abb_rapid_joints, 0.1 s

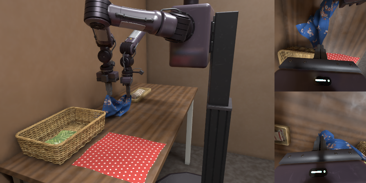R joints 101 10 -123 100 -57 6 -18, 414 -19 117, 0 0 -100, -29 96 0, 2. L joints 105 40 -119 110 -64 6 72, 443 150 175, 0 -9 -100, -100 -7 0, 0. Torso joints 783. Base. Camera -113 1038 489, 39 -88 -29, -92 -40 -3
T_ROB_R: MoveAbsJ [101.3,9.5,-123.3,100.3,-57.4,5.6,-17.7], vmax, fine, tool0;
T_ROB_R: g_MoveTo 1.8;
T_ROB_L: MoveAbsJ [105.3,40.4,-118.6,110.0,-64.0,6.3,72.0], vmax, fine, tool0;
T_ROB_L: g_MoveTo 0.2;
Set_torso [783.3];
Set_base [0.0,0.0,0.0];

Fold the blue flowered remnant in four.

T_ROB_R: MoveAbsJ [103.9,10.8,-124.0,102.4,-56.7,7.1,-23.5], vmax, fine, tool0;
T_ROB_R: g_MoveTo 2.9;
T_ROB_L: MoveAbsJ [106.2,39.9,-118.1,110.9,-65.2,6.7,72.2], vmax, fine, tool0;
T_ROB_L: g_MoveTo 0.0;
Set_torso [782.3];
Set_base [0.0,0.1,0.0];
